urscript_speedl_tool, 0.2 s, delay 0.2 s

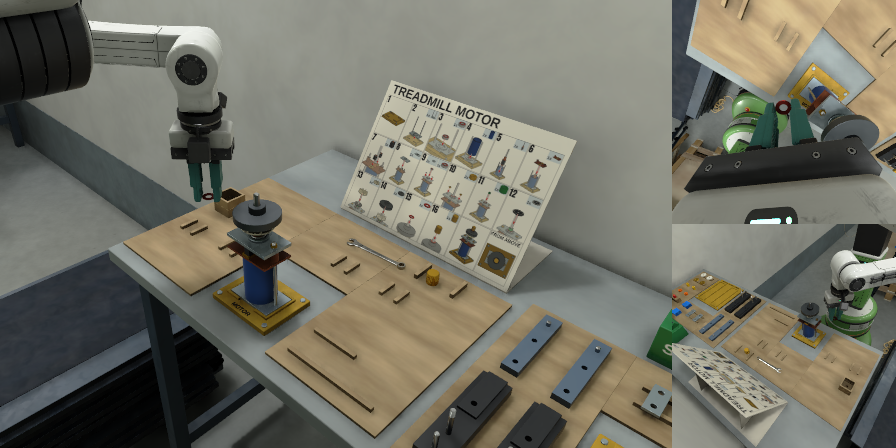R -201 503 857, 0 100 0, 100 0 4, 21. Base. Camera 686, 2 55 84, 100 -3 0

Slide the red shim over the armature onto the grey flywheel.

speedl(in_tool([-0.113, 0.146, -0.166, 0.00, 0.00, 0.00]), a=5)
rq_move(210)
set_base([0.000, 0.000, 0.00])
